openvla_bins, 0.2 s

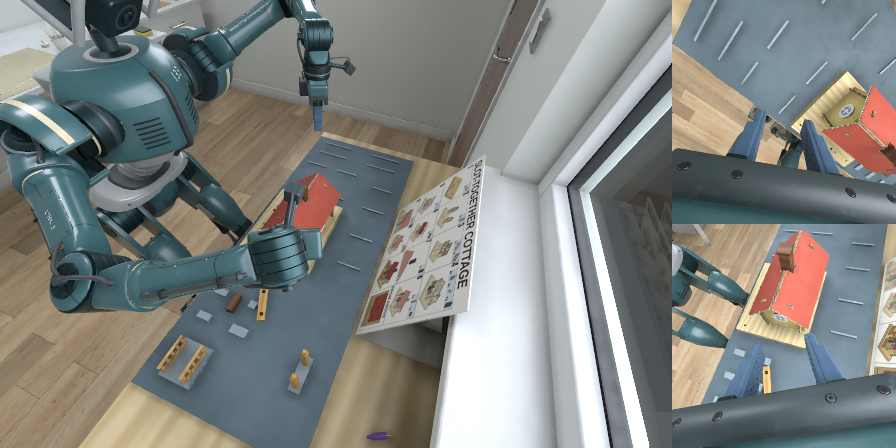R -88 29 572, -10 -5 99, 99 -6 9, 48. L -51 -284 825, -4 66 75, 11 75 -65, 42. Base. Camera 679, 5 -65 -76

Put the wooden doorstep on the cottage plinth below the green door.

105 152 143 124 93 85 133 128 128 128 128 128 128 97 128 128 128
